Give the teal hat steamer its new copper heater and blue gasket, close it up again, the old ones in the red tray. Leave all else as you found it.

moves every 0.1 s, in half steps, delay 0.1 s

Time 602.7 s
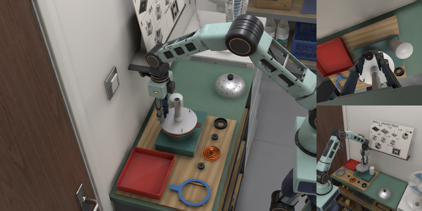C544 R481796544499600501548500588036e546681504

R500502500497614500500
R500502500497612500500
R500500500498614499500e482514464
R500498500498612499500
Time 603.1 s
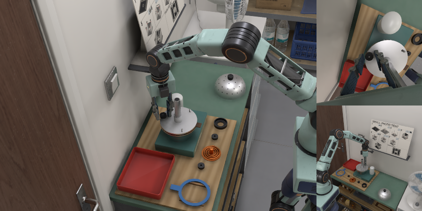C544 R481796545499600501598501520036e543683498

R498500499499612502500
R500500500499614502500
R503502500497614500500
R500500500497612500500
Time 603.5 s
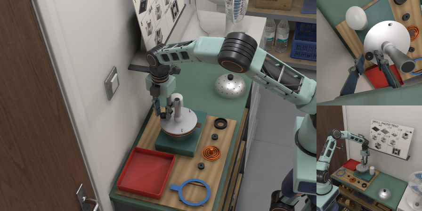C544 R481796545499600501585501447036e540686491

R500500500498614499500
R500500500498614499500e481524465
R500502500499614502500
R500502500499614502500
